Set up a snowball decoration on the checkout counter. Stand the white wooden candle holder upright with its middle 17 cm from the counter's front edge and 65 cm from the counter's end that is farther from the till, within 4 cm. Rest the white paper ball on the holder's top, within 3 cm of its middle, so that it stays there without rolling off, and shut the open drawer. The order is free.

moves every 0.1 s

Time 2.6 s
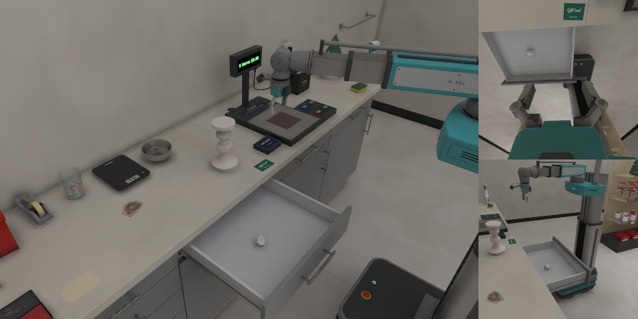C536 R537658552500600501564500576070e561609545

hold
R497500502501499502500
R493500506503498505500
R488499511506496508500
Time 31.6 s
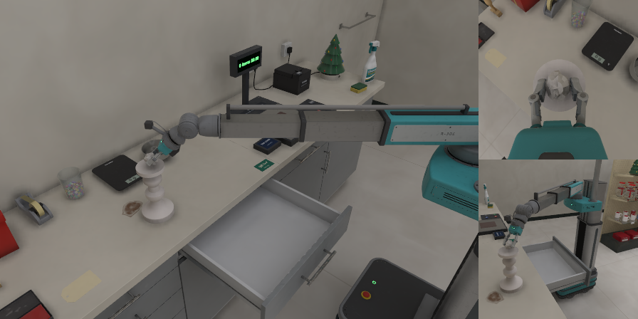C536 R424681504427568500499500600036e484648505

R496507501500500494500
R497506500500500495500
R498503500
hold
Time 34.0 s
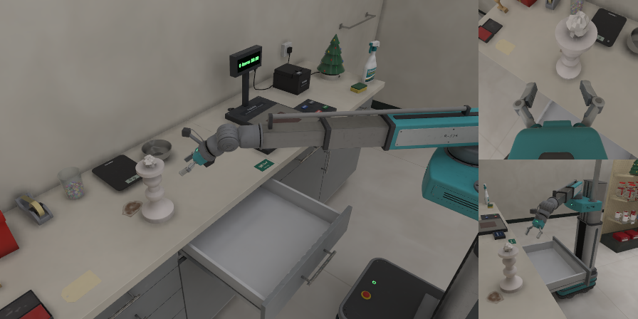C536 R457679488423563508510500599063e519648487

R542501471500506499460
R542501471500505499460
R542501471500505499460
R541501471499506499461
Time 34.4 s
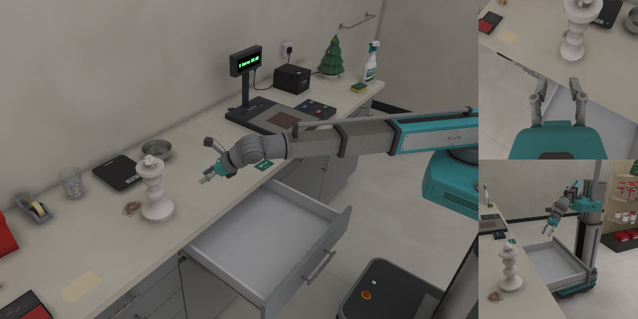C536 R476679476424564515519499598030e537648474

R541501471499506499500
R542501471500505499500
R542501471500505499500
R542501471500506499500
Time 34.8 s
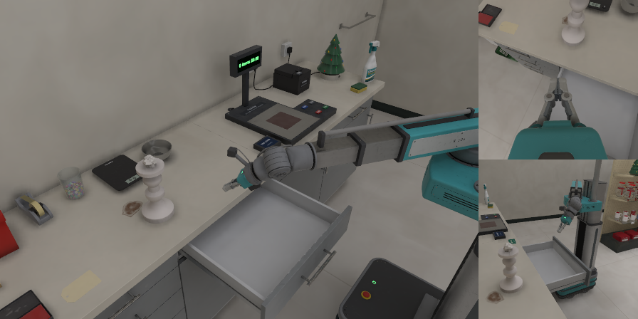C536 R494680463426564521527500596000e554648461

R541502471500506499500
R541502471500506499500
R541501471500505499500
R542501471500505499500
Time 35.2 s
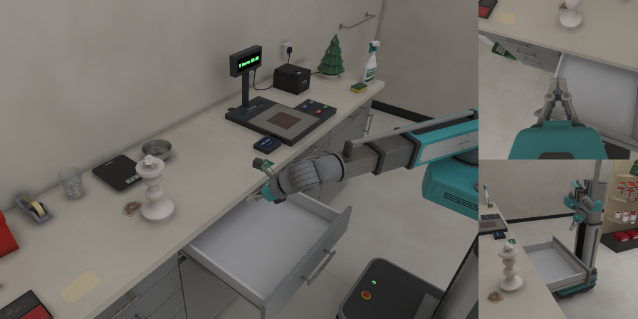C536 R513680450429565527535500594000e569648448

R542501471500506499500
R541501471499506499500
R542502471499505499500
R541501472500505499500
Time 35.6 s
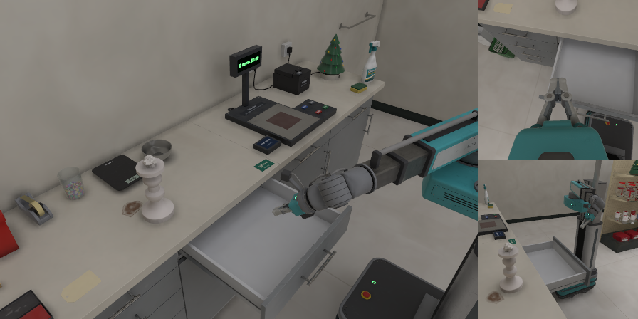C536 R532680438432566532543500590000e585648435

R538501474500505499500
R534501476500505499500
R526501482499504499500
R517501488
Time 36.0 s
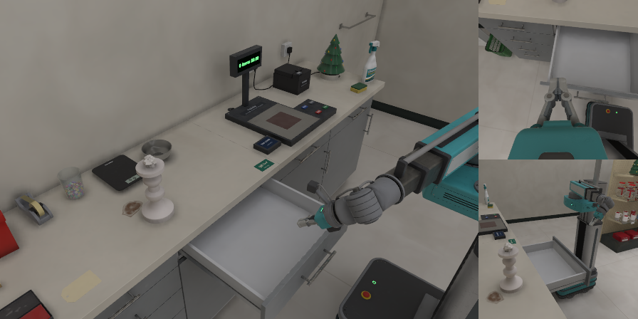C536 R547681428435567537549500587000e597648425

R507501494500501500500
hold
R500500500
hold
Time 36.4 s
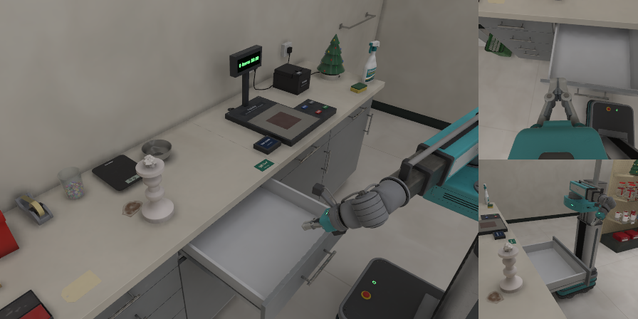C536 R549681426436567538550500586000e599648424

hold
R499502500
R499505500
R500508500e500507500
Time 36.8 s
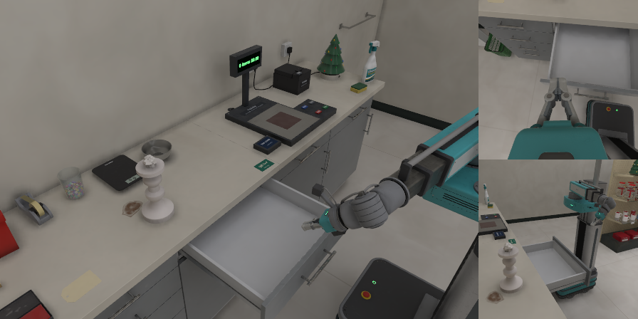C536 R548682426436567538550500586000e599649424

R500511500e500511500
R500514500e500514500
R500518500e500517500
R500521500e500520500
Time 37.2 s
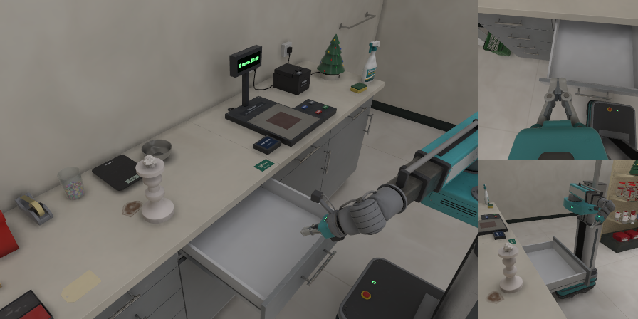C536 R549688426436567537550500587000e599655424

R500523500e500522501
R500525500e499522501
R500529500e498522501
R500528500e498522501
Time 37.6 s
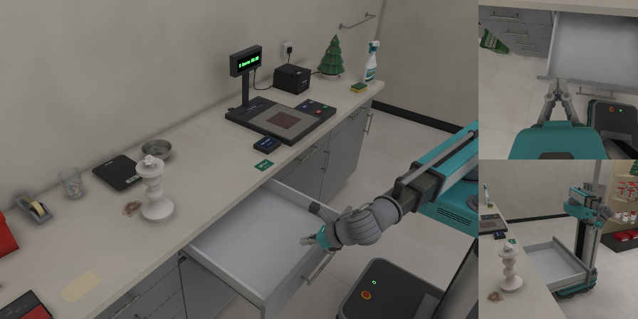C536 R549699426437568537550500587000e598665424

R500526500e499522501
R501526500e500522501
R500526500e500522500
R500527500e499522501
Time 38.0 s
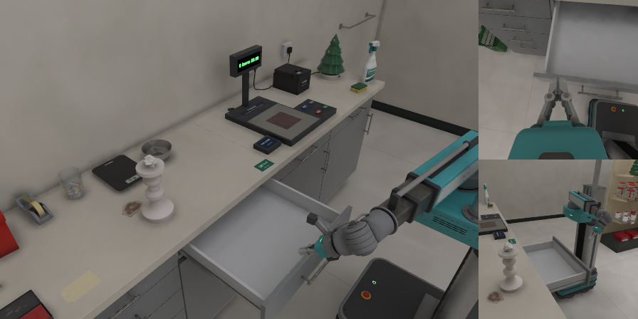C536 R549709426437568537550500587000e598675424

R500526500e499522500
R500526500e500522500
R500526500e500522500
R500527500e499522500
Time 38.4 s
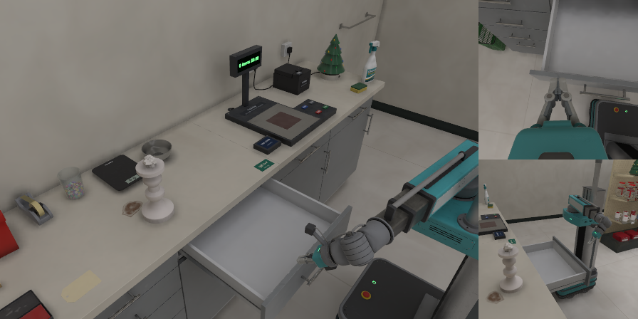C536 R549719426437568537550500587000e598685424

R500525500e500522500
R500525500e500522500
R500526500e500522500
R500526500e499522501
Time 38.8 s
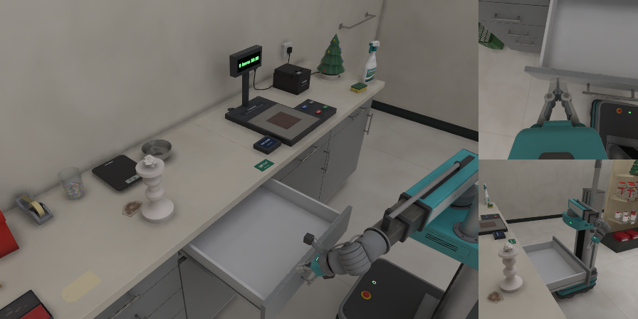C536 R549729426437568537550500587000e598695424

R500527500e499522501
R500525500e500522500
R500525500e500522500
R500526500e500522500
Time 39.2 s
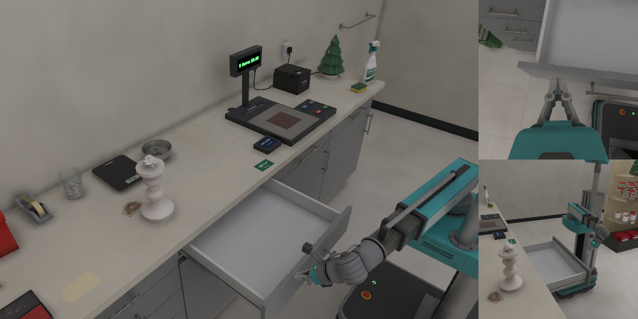C536 R549739426437568537550500587000e598705424

R500526500e500522501
R500526500e500522501
R501525500e500522500
R500526500e500522501
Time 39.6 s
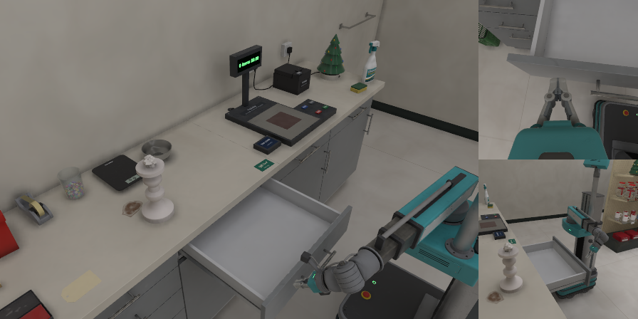C536 R549749426437568537550500587000e598715424

R500526500e499522501
R500526500e499522500
R500526500e500522500
R500526500e500522500
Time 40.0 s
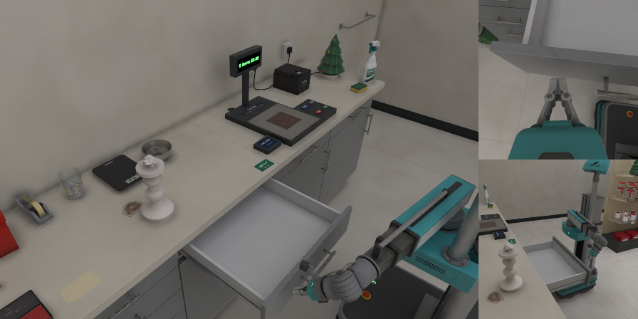C536 R549759426437568537550500587000e598725424

R500526500e500522501
R500525500e500522500
R500526500e500522500
R500526500e500522501
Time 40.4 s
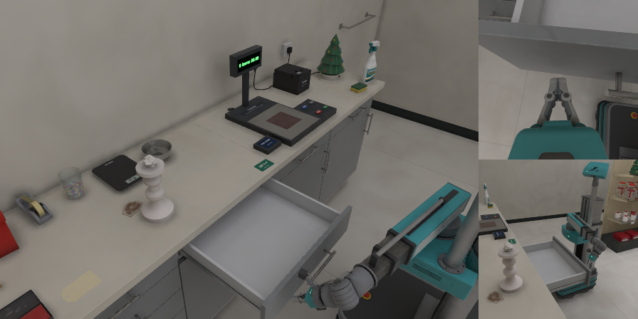C536 R549769426437568537550500587000e598735424

R500525500e500522500
R500522500e501522500
R500519500e502521499
R500514500e501516500
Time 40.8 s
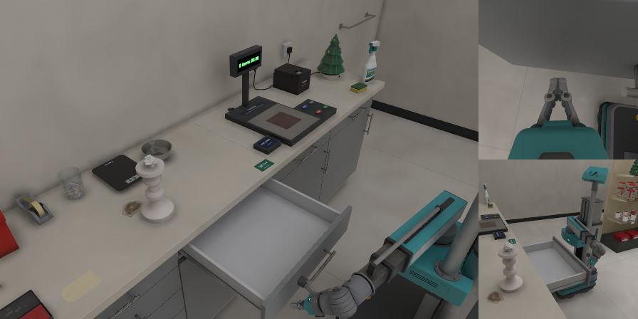C536 R548778426436567537550500586000e598745424

R500510500500500500500e500510500
R500505500e500505501
R500502501
hold
